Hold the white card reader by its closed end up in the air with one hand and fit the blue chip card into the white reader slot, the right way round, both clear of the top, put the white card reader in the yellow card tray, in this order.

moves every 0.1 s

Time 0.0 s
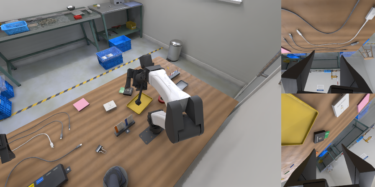C549 R486631369444571543417452472075 L366632273471586541411491455075

hold
R500498500500499500500 L506501498499500499500
R500495501500498500500 L515502496498499499500
R501494502 L528502499498501498500
R501494504501497500500 L543500505498504498500
R501494505501497499500 L555496514500508498500
R501494506501497499500 L563491523502512499500
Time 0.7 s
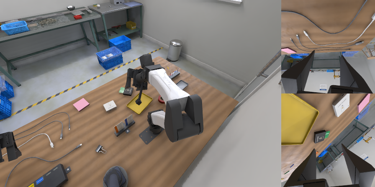C549 R486630370444572542417452472075 L373631276473586543409491460075

R501495506 L569490529503514499500
R501496506500497499500 L573492532502516498500
R502496506500497499500 L575492535502518498500
R501496506500497499500 L575490539504519498500
R501495506500497499500 L576490542504520498500
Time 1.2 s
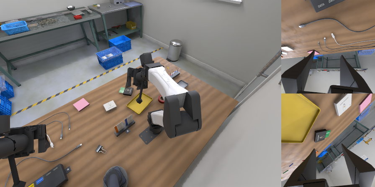C549 R487630372445573541416454471075 L398630286487586550401494484075

R501495506500497499500 L578491541505521498500
R501496506500497498500 L579490541505522498500
R501496507 L581489539505523498500
R501496507 L581490537504525498500
R501496507500498499500 L581491533503526497500
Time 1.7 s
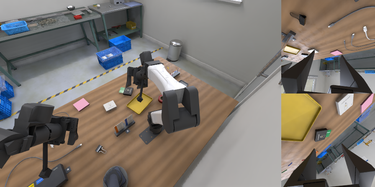C549 R487630373446574540416455469075 L425628297504586552401496513075

R502497506500498498500 L582493530502527497500
R501496506 L584494528501528497500
R501496506500497498500 L585497526500529497500
R502496507 L584499523498529498500
R502497507 L582501522498529499500
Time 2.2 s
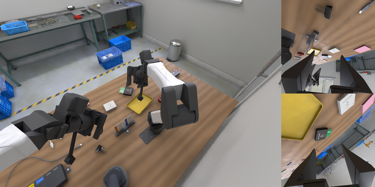C549 R488630375446575539416456468075 L451627305520586548409498541075

R503497507500498498500 L580502522498529499500
R502497506 L579502523499529498500
R502496506500498498500 L579502524500529498500
R501496507 L574504525502528497500
R501496508500498499500 L565508526504526496500
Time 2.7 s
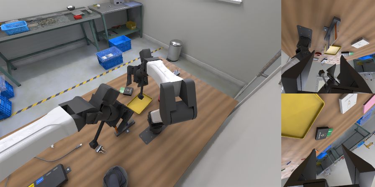C549 R488631376447576538416457467075 L477627315535584541424500565075

L547516519503521497500
R501497506 L525526508499514500500
L511527503498508501500
L506521500
L504515500
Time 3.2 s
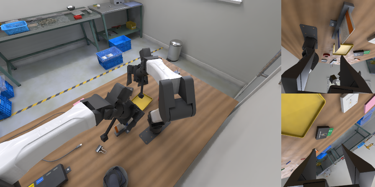C549 R488631378447576537416458467075 L486632318541584536434500575075

hold
L503512499498502500470
L504508504499503499500
L505501513501505496500
L503503520502506494500
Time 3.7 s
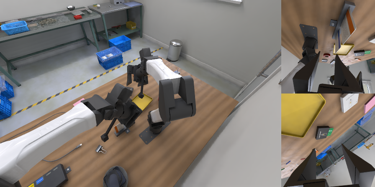C549 R488631378447576537416458466075 L487632319542584535435501576045

L499508526501506493500
L495515533501504493500
L493521535500501494500
L500526530500501496500
L511529520500502498500
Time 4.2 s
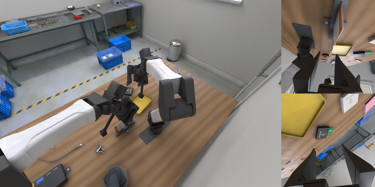C549 R488631378447576537416458466075 L484637326546582534436504577045

L517526511500504499500
L517520506500504499500
L514513505
hold
hold
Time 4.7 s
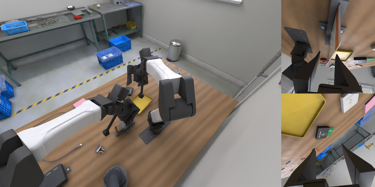C549 R488631378447576537416458466075 L486644327546583531437506577045

hold
L507502504501502499478
L499505502498498501500
L491507501495494503500
L489506500493493503500
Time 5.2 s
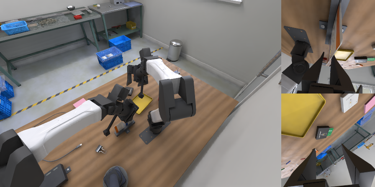C549 R488631378447576537416458466075 L486644328546583532437505577023

L489505499
L492503500
L494502503496496502500
L496502504
hold
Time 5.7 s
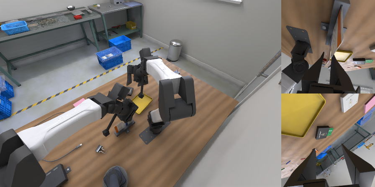C549 R488631378447576537416458466075 L484643327544585530434508575023

hold
hold
L496506503498498502477
hold
hold
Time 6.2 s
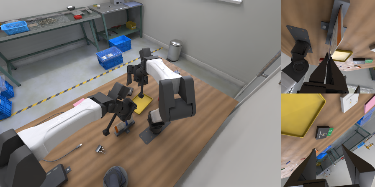C549 R488631378447576537416458466075 L484643327544585530434508575000

L497505504499498501500
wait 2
R499498501499502498500 L495503498496500502500
R499500500498503496500 L493500494494502502500
R496502498498504494500 L491492491493502503500
R493503496498504492500 L490484490492503504500
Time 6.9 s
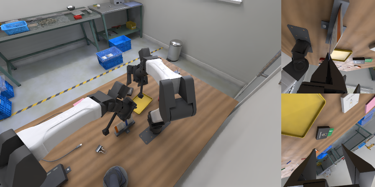C549 R488631377449578537415460467075 L484641327544585529434508575000

R489503494498503492500 L488475495494503503500
R486503493499502491500 L487469502497504503500
R484503492499502491500 L485461514505506501500
R483504492499501491500 L483457524513507499500
R482504491499501491500 L480463528520509501500
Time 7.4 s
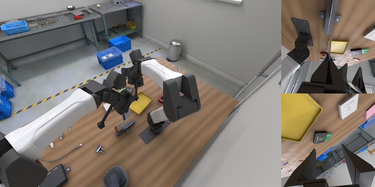C549 R483633374454582535413466465075 L482629329544585530436506577000

R483504491499501491500 L479472527525512503500
R483504490499501491500 L482473518529515505500
R483504490500500491500 L486471509532518506500
R482504490500500491500 L487471501533520506500
R482504490500500491500 L488472496534521507500
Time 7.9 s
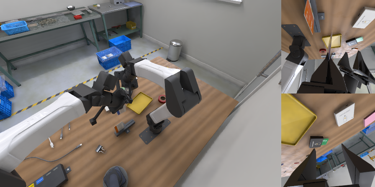C549 R475635369460586532412473462075 L475625332545579542449484585000

R482504489499500491500 L486475492534522507500
R483504489499500491500 L486477488534523508500
R482504489499500491500 L484477486534524508500
R482504489499499491500 L482477486534524507500
R482504489499499491500 L482476487534524507500
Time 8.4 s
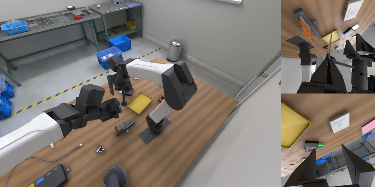C549 R469637364467590529411481458075 L468623324549570552471457586000

R482504489499499491500 L483476486533524507500
R482504488499499491500 L486477486533524507500
R483504488499499491500 L488479485532524507500
R483505487500499491500 L488481483531524508500
R482505487500499491500 L487482482530524508500
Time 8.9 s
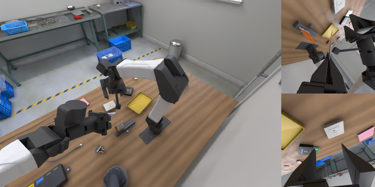C549 R463639359473593527412488454075 L462620317557559558494433574000

R481506487500498491500 L487483481530523508500
R480506488500498492500 L487483479530524507500
R481507490500496492500 L487483477530524507500
R483508493501495493500 L487484476530524507500
R487510496501494492500 L488485475529524507500
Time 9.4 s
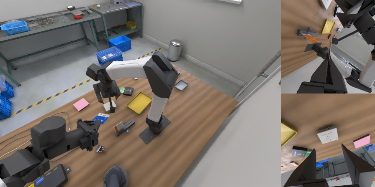C549 R456642355479595525414494449075 L456617309565549558514417554000

R491512498501494492500 L489487475528524507500
R495513499500494492500 L488491476525521506500
R498514500500495492500 L486494478521517505500
R500511500 L486497483515511504500
R500508501500497495500 L486500488510506502500
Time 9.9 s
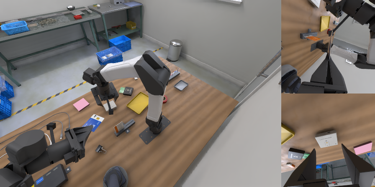C549 R455647354485596523416500445075 L450616303572541557526409532000

R499505501 L490500493506503501500
hold
hold
hold
R494502503499498501500
R491504505497497502500
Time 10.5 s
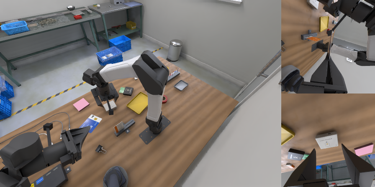C549 R455648354486596522416501445075 L448616302572539557527408529000

R491510505496497501500
R492516504494497500500
R496522503494498498500
R501524501494499497500
R503521500495499497500
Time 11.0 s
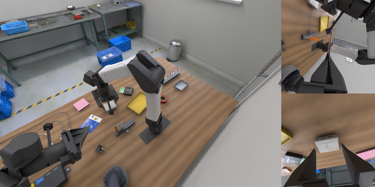C549 R455652354488598517417500444075 L448616302572539557527408529000

R504516499497500497500
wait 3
R503508499
hold
R501510500499500499500
R499513501499500500500
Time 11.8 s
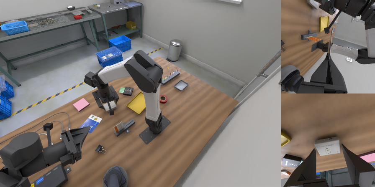C549 R455654354489598516417500444075 L448616302572539557527408529000

R499517501
R500520501
R503520499498500499500
R506518498498500498500
R506514498
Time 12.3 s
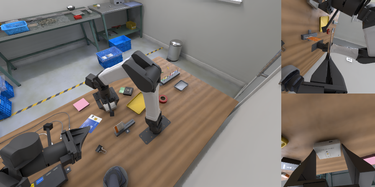C549 R455658354490598516417500444075 L448616302572539557527408529000

hold
hold
hold
R503507499498500499478
hold
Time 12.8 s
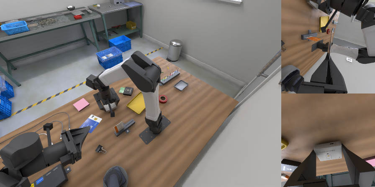C549 R456659354490598515417500444073 L448616302572539557527408529000

R503506499
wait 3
R501494497499497500500
R498482494499494501500
R497473494499489503500
R496467494500484505500
R493466495501478508500
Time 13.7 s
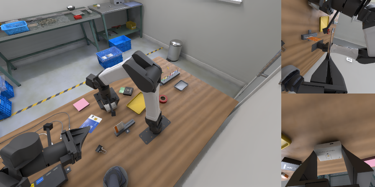C549 R456656353489599513420500440070 L448616302572539557527408529000

R492470495502473511500
R493476493503469511500
R495481492503466511500
R497484490503464511500
R500486489503463510500
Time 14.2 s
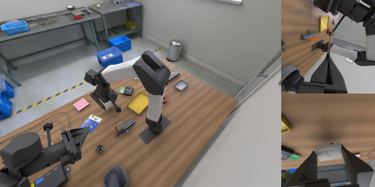C549 R455649351476596511441494420070 L448616302572539557527408529000

R501486488502463510500
R501485488502463510500
R503486489501464510500
R506486490501465509500
R507487489501466509500
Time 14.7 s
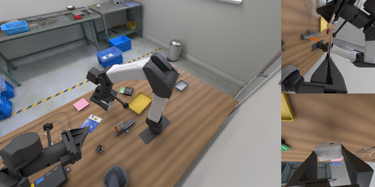C549 R456645349466594502472492404070 L448616302572539557527408529000

R507487488500466509500
R507486487500465509500
R507486487500465510500
R506486487501465510500
R506487486501465511500
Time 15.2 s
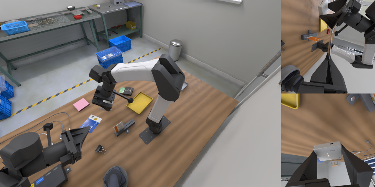C549 R457641346458590491505493400070 L448616302572539557527408529000

R506488486501465511500
R505488486501465511500
R503485487502465512500
R500482489503465513500
R500481488503465513500
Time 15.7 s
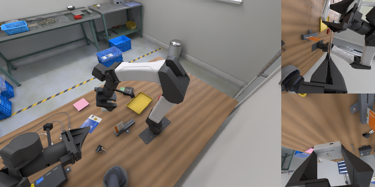C549 R458637343454586478538497408070 L448616302572539557527408529000

R500482488502465513500
R500484488501465512500
R500486488500465511500
R500486488500465511500
R501486487500465512500
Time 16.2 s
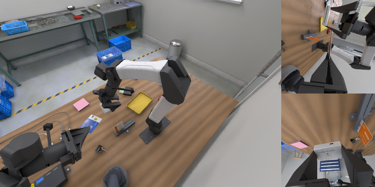C549 R459634340456583465567503425070 L448616302572539557527408529000

R501487487500465511500
R501487486500466511500
R500486484500467511500
R498484481500469511500
R496481479501473511500
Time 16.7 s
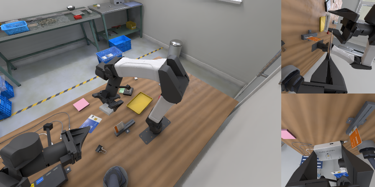C549 R460632336462580452586511450070 L448616302572539557527408529000

R493479478501477510500
R491480479501483508500
R491482482
hold
R494489492500496504500
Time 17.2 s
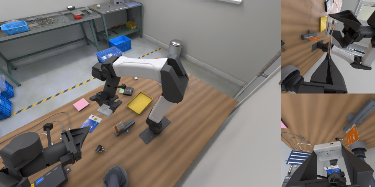C549 R459628331467578448592516465070 L448616302572539557527408529000

R495490495500498504500
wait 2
L501501501502502499500
L503502503503503498500
L505505507503504497500
L506509511502505497500
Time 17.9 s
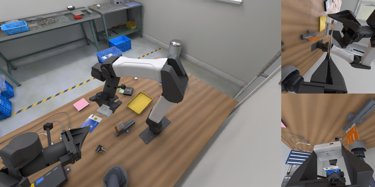C549 R459628331467578448593516466070 L449615302573538557527408528000

L505515513
L504517513499504498500
L502516511499503499500
L502515508499502499500
L501512505499501500500
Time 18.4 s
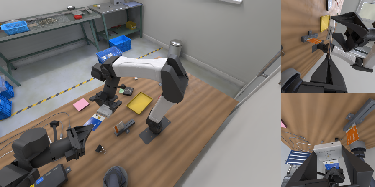C549 R459628331467578448593516466070 L450620306575538554526408530000

L501510503499501500500
L500509501
L500507500499501500500
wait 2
R497492497499500503500 L500504499499501499500
R497493496499500502500 L501502499
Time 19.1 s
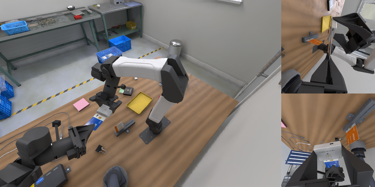C549 R459628331467578448593516466070 L450622307575539553526408530000

R497494495498500501500 L501502499498501498500
R497494493 L502502499
R497494492 L502502498
R497494491497500501500 L502502498498500498500
L501502499498500498500
R497494493497501501500
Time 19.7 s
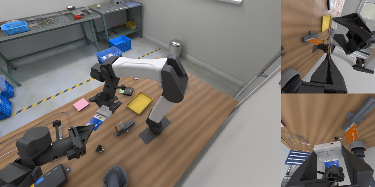C549 R459628329468578447593515466070 L450622307576539553525408531000

R497494492 L501502499498500498500
R497494492
R498494490498500500500 L502502498498500498500
R498494490 L502502498497500497500
R498494491498500501500
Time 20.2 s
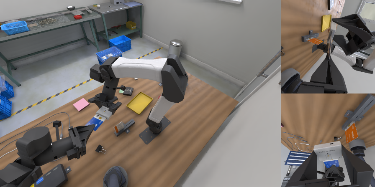C549 R459628328469578446593513465070 L451622307576538553524408532000

R497494493498500501500 L501502499498500498500
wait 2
R498496498499500501500 L502495504501499499500
R499497500500500501500 L504489508503498499500
L505488510504498500500
R498497499499500501500 L505488513
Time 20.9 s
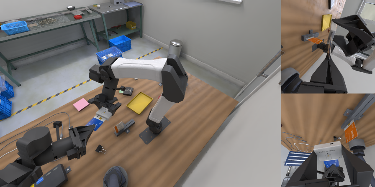C549 R459628327469578446593512465070 L451622306576538552523408533000

R498496497498499502500 L505489515505498500500
R498495496 L504489517
R497495495497499502500 L504490519505498499500
R497494493496499503500 L505491522
R496492490495498504500 L504493525506497499500
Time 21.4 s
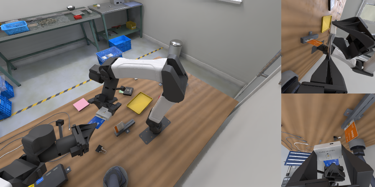C549 R459628327469578446593513466070 L452623309575539553524409533000

R495489486493498504500 L504495528
R494487482490497506500 L503497530506496500500
R492484477488497507500 L502499531505496501500
R491481472485496508500 L500502531503495502500
R490478468483496509500 L498506529502495502500
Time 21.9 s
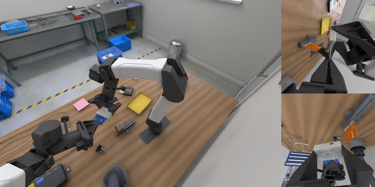C549 R459628327470578446593512466070 L454625315575538554523408532000

R490478468 L497505525
L496504520502495502500
R490478468
hold
R489479469484496510500 L495500514
R492486481489497507500 L496499507501497501500
R496494494496499503500 L499497501501499500500
R498498500499500501500 L500497500501500500500
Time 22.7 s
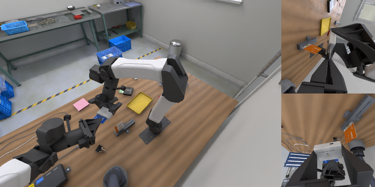C549 R460629328470579447593512466070 L455626317576538553523408532000

R500500503501500500500 L500497499
R500500504 L500497499
hold
R500500502
hold
R500499499499499501500 L499497501
R496492487493497504500 L498496509502497501500
R493484473487496507500 L497496516504495501500
R490479465482495509500 L496498520503493502500
R489475460479494511500 L494501523503492503500
R488474459
R487473459478495512500
R486473458
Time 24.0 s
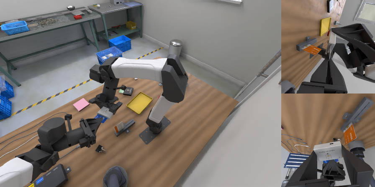C549 R461629328471580447593511466070 L455626318576537553523408532000

hold
R485472456477495512500 L491499520
R486468450474494513500 L488498525504490503500
R486462443469492514500 L485498530505488504500
R485456435465491516500 L483499533505486505500
R483450429461491518500 L481500533505485506500
R482449427460491518500 L480500533
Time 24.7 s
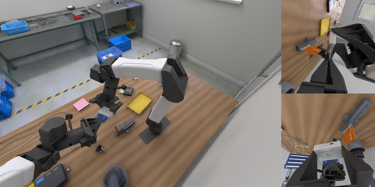C549 R461629328473580447594510467070 L455627319576537554523408531000

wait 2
R484458441468493516500 L490498516503492503500
R487468455475495512500 L498497503501499500500
R490477469483496509500 L501496498501501499500
R494486483490497505500 L503496497500502499500
R497494496497498502500
R500502508504499499500
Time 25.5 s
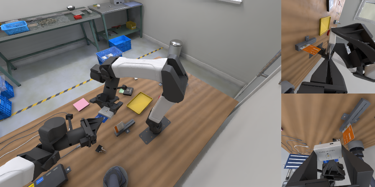C549 R461629329471581448593510465070 L456626318577536552522408531000

R501504510505499499500
L500498500
hold
hold
L500498500501500500526
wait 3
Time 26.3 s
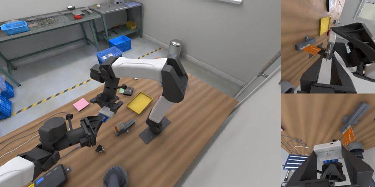C549 R461629330472582450593511466070 L456626318577536552522408531026

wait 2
R501501504501501500500 L494504492498499502500
R501501506502502500500 L487509484496498504500
R502501506502503500500 L482510473493497506500
R503501508503504500500 L478510464492496508500
R506504511504506498500 L478506464491494512500
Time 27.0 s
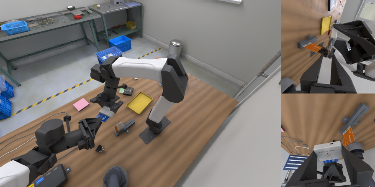C549 R462629331472583451593511465070 L454626315576539552524409533026

R510507516506508496500 L480504469491492516500
R518512525508513494500 L482510476489490521500
R526517533510517492500 L483518483486488525500
R533521540512519490500 L485518490485486527500
R538524543513519489500 L483514495486484528500
